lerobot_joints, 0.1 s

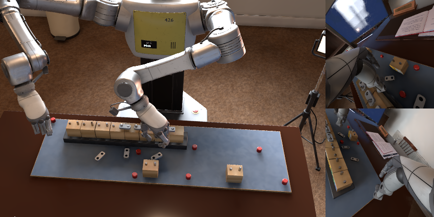R joints 109 87 -108 112 105 -39 6, 640 -350 136, 0 0 -100, 82 57 0, 14, tips 16 29 122, 18 72 124, 7 47 80, -11 44 71. L joints 109 29 -97 101 88 -100 150, 635 23 92, 2 4 -100, -49 -87 -4, 17, tips 16 -27 122, 17 -74 123, 7 -47 80, -11 -44 71. Torso joints 503. Base. Camera 1442 102 1116, -69 -5 -72, -7 100 1
{"right_j1.pos": 108.6, "right_j2.pos": 87.3, "right_j3.pos": -108.4, "right_j4.pos": 112.0, "right_j5.pos": 105.2, "right_j6.pos": -38.8, "right_j7.pos": 5.8, "right_grip.pos": 13, "right_thumb_x.pos": 16.2, "right_thumb_y.pos": 29.4, "right_thumb_z.pos": 122.2, "right_index_x.pos": 17.8, "right_index_y.pos": 72.2, "right_index_z.pos": 123.9, "right_middle_x.pos": 6.8, "right_middle_y.pos": 47.0, "right_middle_z.pos": 80.3, "right_ring_x.pos": -10.6, "right_ring_y.pos": 43.7, "right_ring_z.pos": 71.2, "left_j1.pos": 109.0, "left_j2.pos": 28.9, "left_j3.pos": -97.2, "left_j4.pos": 101.3, "left_j5.pos": 88.3, "left_j6.pos": -100.4, "left_j7.pos": 150.4, "left_grip.pos": 17, "left_thumb_x.pos": 15.9, "left_thumb_y.pos": -27.3, "left_thumb_z.pos": 121.8, "left_index_x.pos": 17.4, "left_index_y.pos": -74.2, "left_index_z.pos": 123.3, "left_middle_x.pos": 6.6, "left_middle_y.pos": -47.1, "left_middle_z.pos": 80.2, "left_ring_x.pos": -10.7, "left_ring_y.pos": -43.5, "left_ring_z.pos": 71.3, "t1.pos": 502.6, "forward.pos": 0.0, "left.pos": 0.0, "turn_left.pos": 0.0}

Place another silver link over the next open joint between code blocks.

{"right_j1.pos": 108.6, "right_j2.pos": 87.3, "right_j3.pos": -108.4, "right_j4.pos": 112.0, "right_j5.pos": 105.3, "right_j6.pos": -38.9, "right_j7.pos": 5.8, "right_grip.pos": 14, "right_thumb_x.pos": 16.2, "right_thumb_y.pos": 29.2, "right_thumb_z.pos": 122.3, "right_index_x.pos": 17.7, "right_index_y.pos": 72.3, "right_index_z.pos": 124.0, "right_middle_x.pos": 6.7, "right_middle_y.pos": 47.0, "right_middle_z.pos": 80.6, "right_ring_x.pos": -10.6, "right_ring_y.pos": 43.6, "right_ring_z.pos": 70.4, "left_j1.pos": 109.6, "left_j2.pos": 28.2, "left_j3.pos": -99.1, "left_j4.pos": 100.1, "left_j5.pos": 89.7, "left_j6.pos": -99.9, "left_j7.pos": 152.4, "left_grip.pos": 16, "left_thumb_x.pos": 15.3, "left_thumb_y.pos": -27.5, "left_thumb_z.pos": 121.6, "left_index_x.pos": 17.3, "left_index_y.pos": -73.9, "left_index_z.pos": 123.3, "left_middle_x.pos": 6.5, "left_middle_y.pos": -47.2, "left_middle_z.pos": 80.4, "left_ring_x.pos": -10.7, "left_ring_y.pos": -43.5, "left_ring_z.pos": 71.4, "t1.pos": 502.4, "forward.pos": 0.0, "left.pos": 0.0, "turn_left.pos": 0.0}
